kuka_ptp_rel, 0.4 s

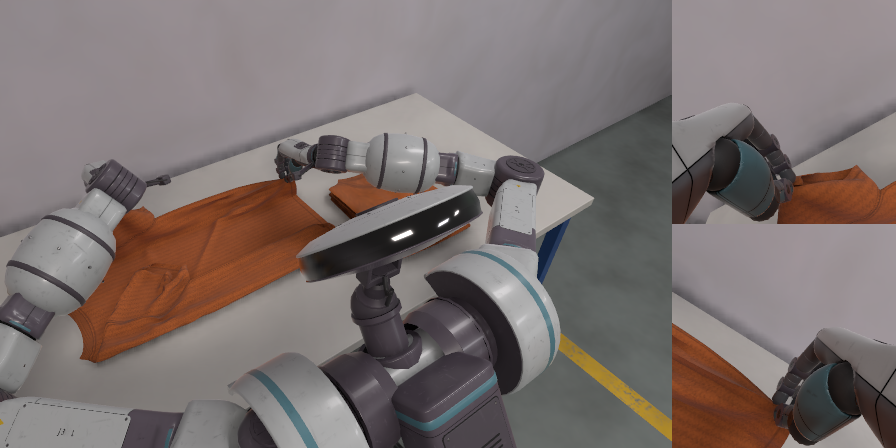R joints 112 60 -76 111 36 -61 62, 859 -275 884, 33 0 -94, 94 -1 33, 0, tips 23 53 150, 31 70 154, 6 67 152. L joints 113 49 -64 110 38 -79 60, 870 203 988, 34 2 -94, -94 -7 -34, 0, tips 22 -55 149, 30 -67 153, 6 -67 153. Torso joints 279. Base. Camera -195 379 1792, 59 -47 -66, -59 -80 4

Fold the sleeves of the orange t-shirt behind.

R: PTP_REL {A1 -2.26, A2 2.75, A3 0.62, A4 4.35, A5 -5.63, A6 1.83, A7 3.68}
L: PTP_REL {A1 -3.15, A2 7.40, A3 1.38, A4 9.14, A5 0.33, A6 7.81, A7 -1.74}
